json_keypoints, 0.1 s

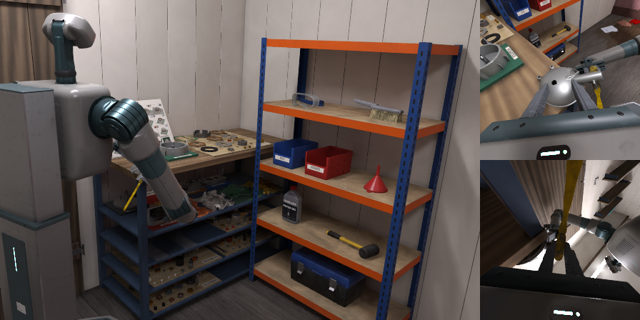R 496 85 856, -29 73 61, -80 -54 26, 21. L 555 188 905, 47 -60 -65, -79 -62 0, 58. Base. Camera -822 -1152 1470, 84 47 -28, 50 -86 4
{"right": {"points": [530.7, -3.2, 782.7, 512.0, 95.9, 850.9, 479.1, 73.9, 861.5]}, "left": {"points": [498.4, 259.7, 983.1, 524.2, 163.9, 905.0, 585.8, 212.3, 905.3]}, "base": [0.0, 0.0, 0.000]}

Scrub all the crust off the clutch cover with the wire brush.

{"right": {"points": [539.6, -8.6, 795.6, 512.4, 85.3, 865.9, 496.1, 74.4, 871.2]}, "left": {"points": [499.9, 258.4, 972.8, 525.0, 164.0, 893.1, 585.6, 212.4, 892.6]}, "base": [-0.1, 0.1, 0.000]}
